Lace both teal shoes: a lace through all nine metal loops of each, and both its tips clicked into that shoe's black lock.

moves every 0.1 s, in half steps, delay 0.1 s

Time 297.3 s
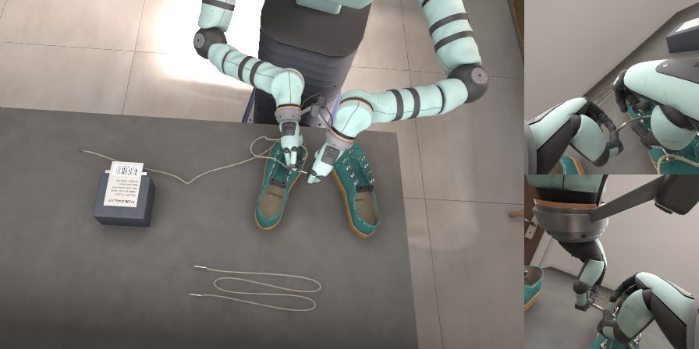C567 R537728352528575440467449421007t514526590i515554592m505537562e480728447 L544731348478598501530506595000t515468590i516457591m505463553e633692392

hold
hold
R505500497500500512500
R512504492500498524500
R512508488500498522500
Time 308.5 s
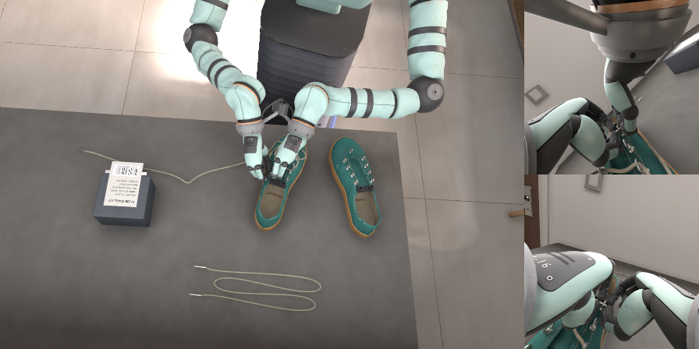C567 R518732349544586474469488406000t515532591i517543592m505537556e475724445 L523731348474588460529547584000t515470590i516456591m505464557e615709395

Lt500504500i499497500
Lt500506500i499492500m500500502
Lt500503500
Lm500500503
Lm500500502
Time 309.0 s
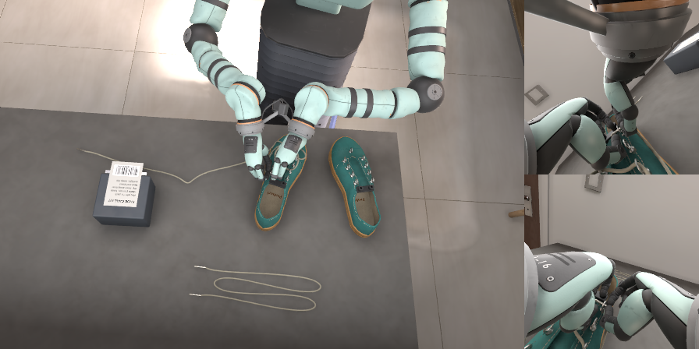C567 R518732349544586474469488406000t515532591i517543592m505537556e475724445 L523731348474588460529547584007t515475590i515447592m505464560e615709395

Lm500500502
L502498500m500500502
L502500500t500495500i500505500
hold
L500498502i500505500
Lt500498500i500505500
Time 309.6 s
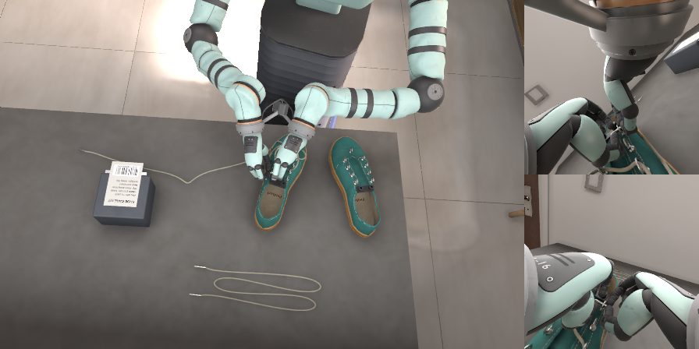C567 R518732349544586474469488406000t515532591i517543592m505537556e475724445 L523731348474588460529547584000t515470590i515451592m505464562e615709395

Lt500498500i500505500
Lt500502500i501505500
Lt500501499i500501499
Lt501497498i501502498m500500499
Lt501494497i501504496m500500497
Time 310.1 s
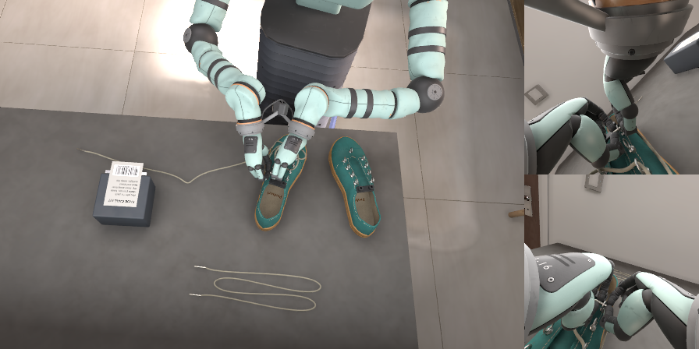C567 R518732349544586474469488406000t515532591i517543592m505537556e475724445 L523732348474588460529547584000t515470590i516456591m505464562e615709395

Lt501493497i501505497
Li501506497m500500497
Lm500500497
Lt501494498
Lm500500497
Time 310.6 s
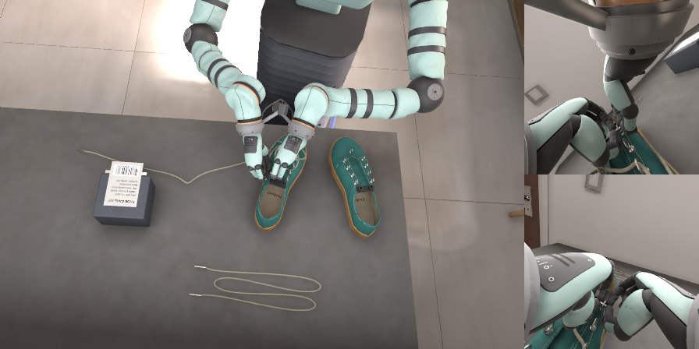C567 R518732349544586474469488406000t515532591i517543592m505537556e475724445 L523732347474588460529547584000t515468589i517457591m505464557e615709395

hold
R500496502500500498500i500497498
R500496502502500498500t500500499i499502499m500500502 Lt500493497i500507496m500500498
R502496502504500499500t500496500i499507500m500500505
R502496502t500494500i499510500m500500505
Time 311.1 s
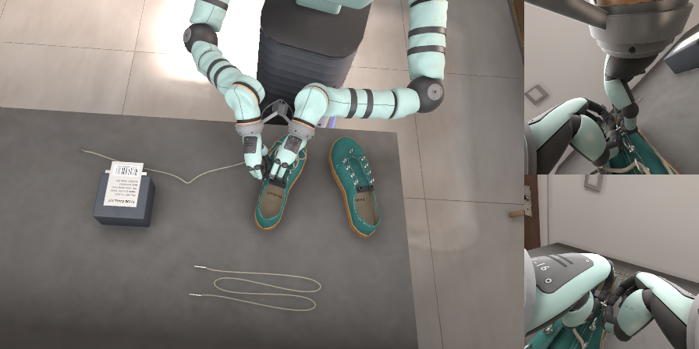C567 R518732349545586476469490405000t514530591i516545591m505537558e475724445 L523732347475588460529547584000t515468590i520457592m505464554e615709395

R498494502t500495500i499508500m500500502 Lm500499499
R495488505m500500502
R497480506 L506494503
R504474503499498496500t500500499 L516492501
R514470498499498492500 L527488498496502499500t502493496i497507495m500499499
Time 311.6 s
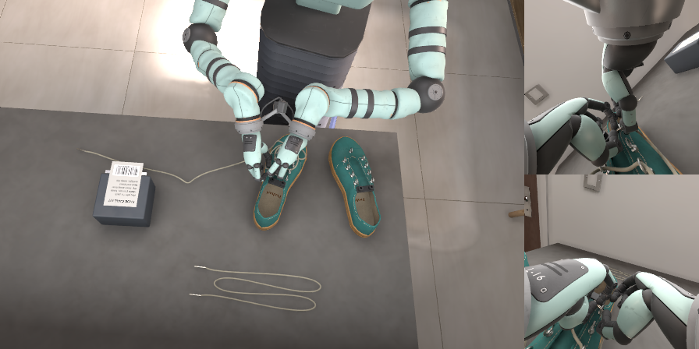C567 R518729350546585476469490405008t515524591i515553591m505536562e474723444 L524731347474588460529546584000t514467590i521458591m505463553e616709395

R523474496500500490500t500501500 L533480496492506499500t502496498i496505497
R525478494500500490500 L533474496490508498500t503497498i498504497m500500501
R521484495501500492500 L527474496488510498500t503496498i500504498
R512490500 L517480497490510498500
L506488499
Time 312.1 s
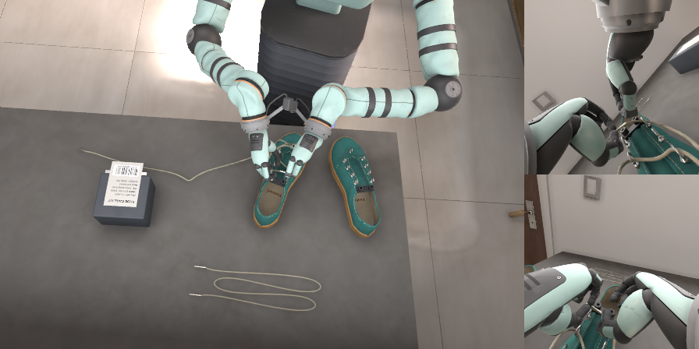C567 R524724348553582477469493405007t515525591i515553591m505537562e477721442 L531726346472585454536553577000t515468590i516457592m505462554e626705395

R500496502
hold
hold
R510498502504502511500
R518502499508504522500
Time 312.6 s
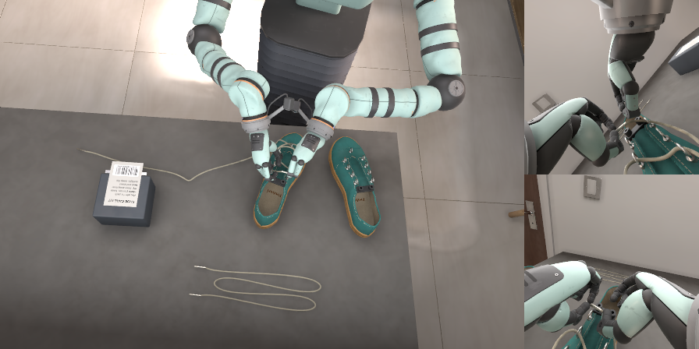C567 R524725348550584478468494405007t515525591i515553591m505537562e478720440 L531726345472585454536553577000t515468590i516457592m505462554e626705395

R519508497509504520500
R517512497506502513500t500502500i500498501 L502498502
R508506499505502507500t500504500i500496501
R504500503504500501500i500495500
Rt500503500i501495500
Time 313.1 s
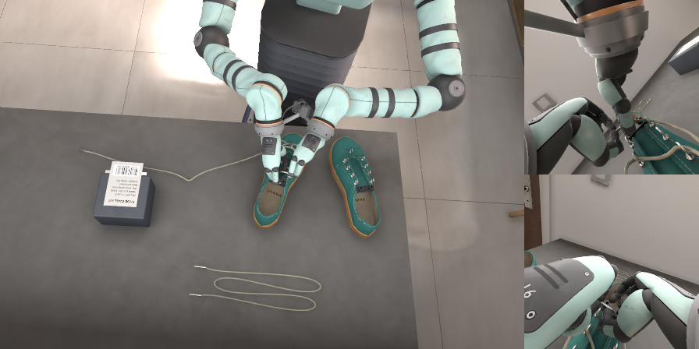C567 R528727347540590482467496406002t515528591i515550592m506536562e482717437 L532726345472585454536553577000t515468590i516457592m505462554e626705395

Rt500503500i501495500
Ri501495500
R500496502t500503499i500495499
Rt500500499i500499499
Rt500502498i500498498m500500499
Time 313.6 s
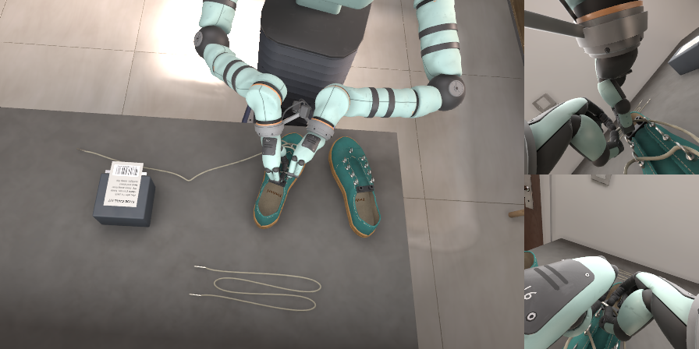C567 R528727347540590482467496406000t515530591i516544592m506537562e482717437 L532726345472585454536553577000t515468590i516457592m505462554e626705395

Rt501505497i501495497m500500497
Rt501507496i501494496 Lt501495498i501505497m500500499
Rt500503498i500497498m500500497 Lt501496499i501504498
Rt501505498i501496498m500500497 L500496502500500498500t500499499i500501499e499490496
Rt501506498i501495498 L500496502502500498500t500501500i500499500m500500501
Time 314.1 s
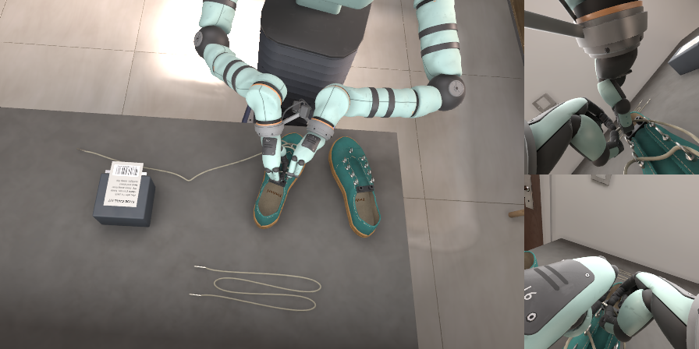C567 R528727347540590482467496406000t515531590i516543591m506537558e482717437 L532726345473585454536553577000t515468591i516457592m505462553e626704394

Rt501507497i501494497m500500497 Lt500502500m500500501
Rt501508496i501493496 Lt500502500i500498500
Rm500500497 L502494502t500503500i499497500
L504494503t500506500i499493500m500500501
Rt500505498i499495497 L506492503t500505500i499492500m500501504
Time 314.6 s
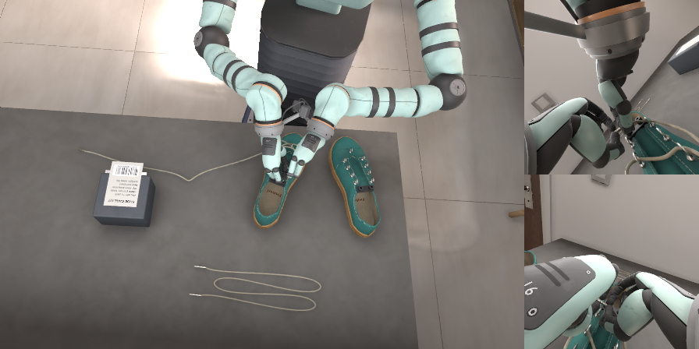C567 R528727347540590482467496406000t515532590i518543592m506537554e482717437 L532725345473585455536552577002t515472590i515452592m505462554e627704394

R500496502500500502500t500503499i499497498m500501499 L507490505t500502500m500501505
R500492502496494511500m500501500 L507490505m500500505
R501486504490486521500 L508490503m500500504
R503484505488482524500e487484494 L510490504500502500500m500500503
R503484505487482526500 L510490502500504500500
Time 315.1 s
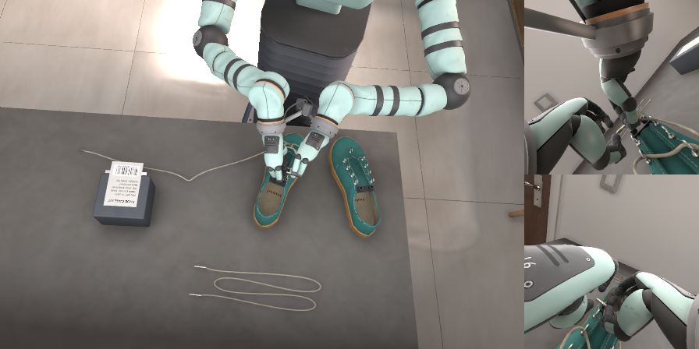C567 R528726347530593480477487404000t515531590i517543592m506538554e481715436 L534724346473585455537552577007t515474590i515446592m505463561e629703394

R501484504489482527500 L510492500500506502500
R504484503489482527500 L508496501500508502500m500500501
R504484503487482528500 L508498499500508502500
R501484504487480528500 L506498499500508502500
R501486504487480526500 L506500499500508502500
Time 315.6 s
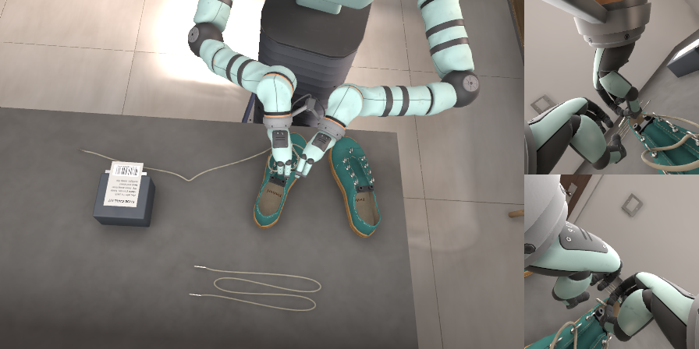C567 R528722347508596472500472404000t515531590i517543592m506538554e478712435 L536723345468585457541553574007t515474590i515446592m505464562e634701395

R501488504487482526500 L506502499498508502500
R501488504487482526500 L504502499498508502500
R502488502487482526500 L505502497500510502500
R500488502487482528500 L504502499500510502500
R497490504489482529500 L504502499500508502500
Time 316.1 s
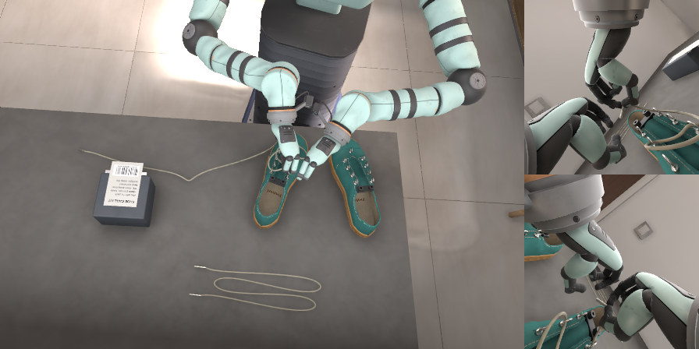C567 R528720347489591461525464410000t515531590i517543592m506538554e475709435 L538725344463584459547554570007t515474590i515446592m505464562e637700396

R497492504489482527500 L504502499500508502500
R497492504487482526500 L504502499500508502500
R498494502487482526500 L503502496500508502500
R496496501487480526500 L503502496500508502500
R496496501487480526500 L503504496498508502500
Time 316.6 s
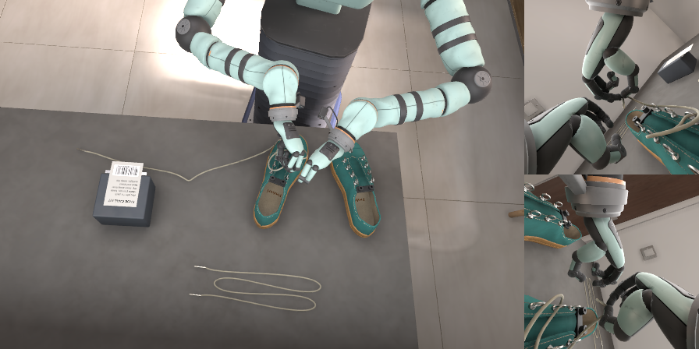C567 R526718346475581447549464421000t515531590i517543592m506538554e471706435 L539726343459583462551555566007t515474590i515446592m505464562e640699396

R495496503487482528500 L503506496498508502500
R495498503489482529500e482480499 L503506496500510502500
R494498501489482527500 L502506498500510502500
R494500501487482526500 L503506496498508502500
R492500501487482526500 L503506496500508502500
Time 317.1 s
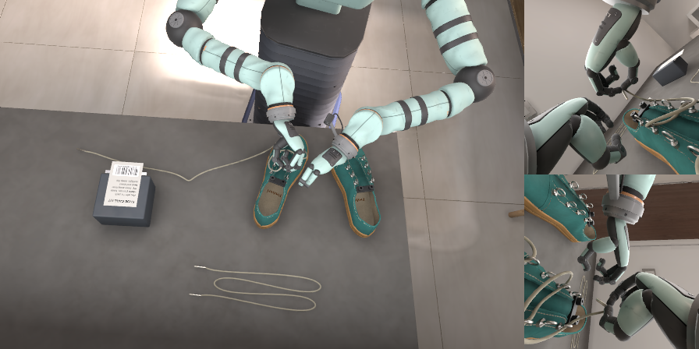C567 R525718346465566433571472435000t515531590i517543592m506538554e466702436 L539729341454582465555557561007t515474590i515446592m505464562e641699397

R492500501487482526500 L503506496500508502500
R492502501487482526500 L501506496500508502500
R492502501487480526500 L501506496500508502500
R490502498489480529500 L503506494498508502500
R492502501489482529500 L503504496498508502500
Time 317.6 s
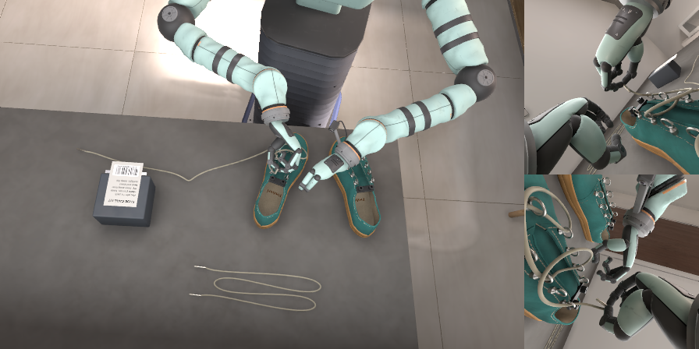C567 R523719345464548420587486452000t515531590i517543592m506538554e461698437 L540731340450581468559558556007t515474590i515446592m505464562e642698397

R492502501487484526500 L502504498500506502500
R494510501490486521500 L500502500500504500500
R494516501493488515500 L500500500500504500500
R496512501497494508500
L500498502
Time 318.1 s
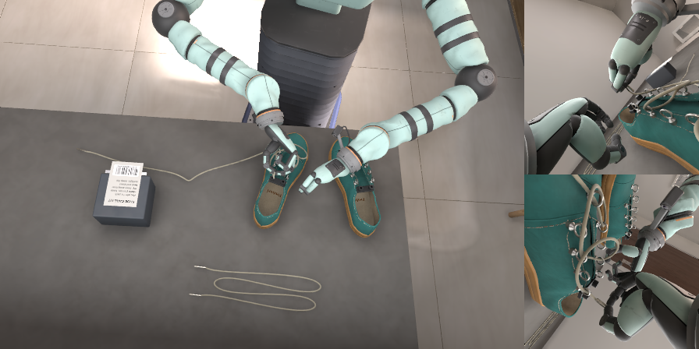C567 R521722344466535413593498463000t515531590i517543592m506538554e459697438 L540733339448580470561559553007t515474590i515446592m505464562e642697397

hold
hold
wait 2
R493496503487500502500
R489496504479500505500
R493502505485500504500t500504498i500496498
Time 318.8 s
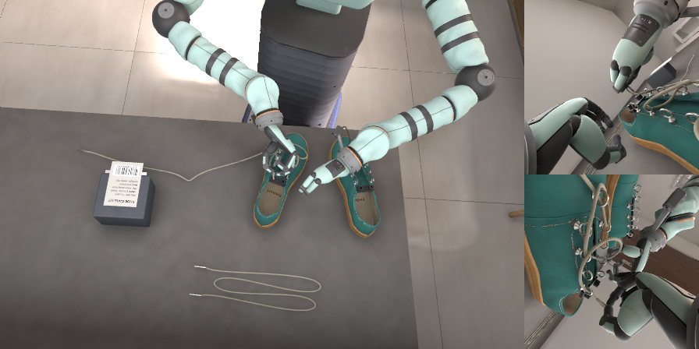C567 R520722344466530411593497464000t515531590i517543592m506538554e458701440 L540733339448580470561559553007t515474590i515446592m505464562e642698397

R497508504494500501500t500505498
R504504503i500495497m500500499
R510500504i501495497
hold
hold
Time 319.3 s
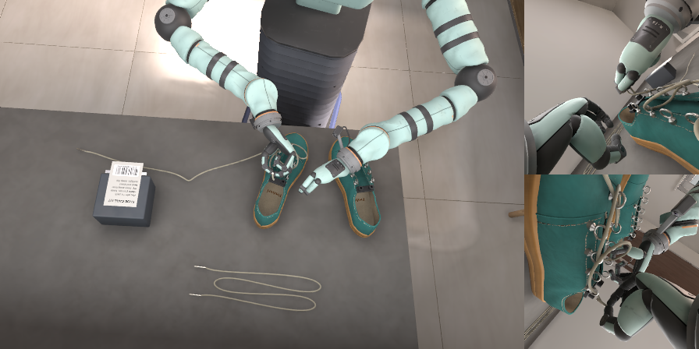C567 R521723344466525409593496464000t515532590i516543592m506538553e459704440 L540733339448580470561559553007t515474590i515446592m505464562e642698397

Rt500504498i500496497
Rm500500501
Ri501496498
R499498504
R499500506
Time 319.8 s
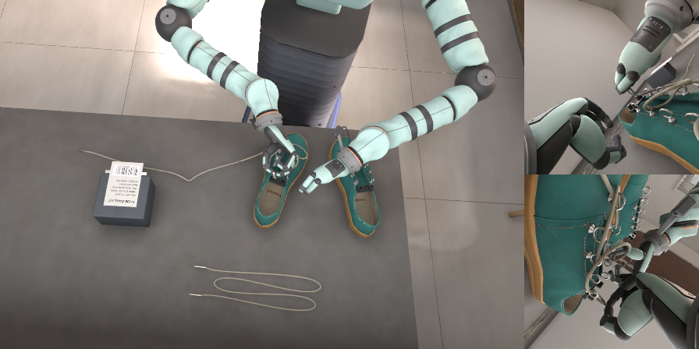C567 R521723344466525409593496464000t515532590i516543592m506538554e459704440 L540733339448580470561559553007t515474590i515446592m505464562e642698397

R499502504
R500504502e502498498
R500504502
R499504504
Rt501504498m500500501
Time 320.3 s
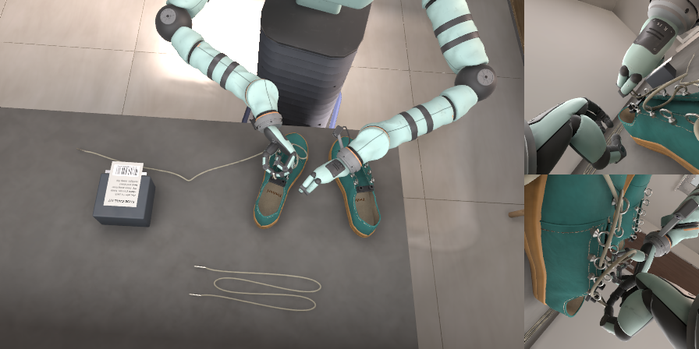C567 R521724345466525409593496464000t514532590i516543592m506538554e459704441 L540733339448580470561559553007t515474590i515446592m505464562e642698397

R500500502t502505498i501495497
Rt502506497i501494496m500500499
Ri501493496
Rt502507496i501492495
R498500502t502508496
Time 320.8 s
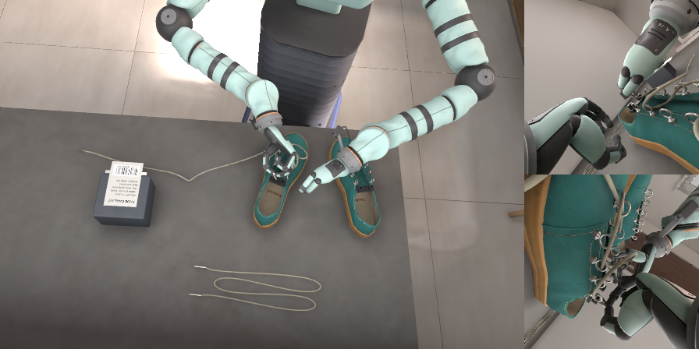C567 R521725345466525409593496464000t514532590i517543592m506538553e460704441 L540733339448580470561559553007t515474590i515446592m505464562e642698397

R498502502
R500506502
R500508502
R500510502
R498512500
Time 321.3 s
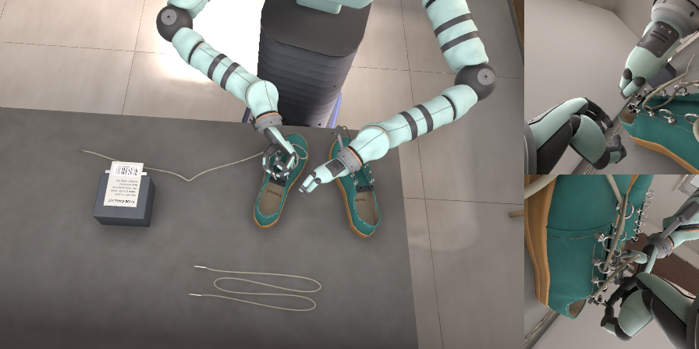C567 R521726345466525409593496464000t513532590i516543592m506538553e460705441 L540733339448580470561559553007t515474590i515446592m505464562e642698397

R498512500
hold
hold
R500496502
hold
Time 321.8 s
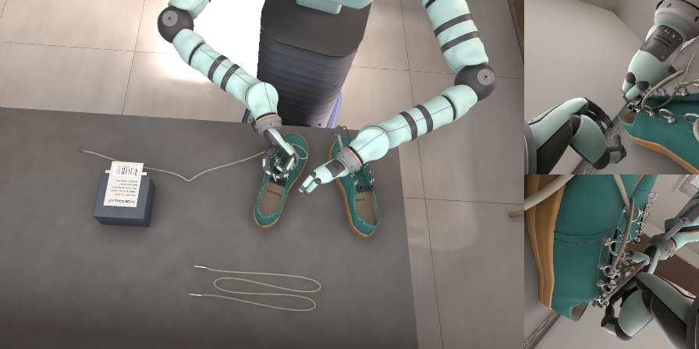C567 R521727345466525409593496464000t513532590i516543592m506538553e460706441 L540733339448580470561559553007t515474590i515446592m505464562e642698397

hold
R500498502
R500496502
hold
hold
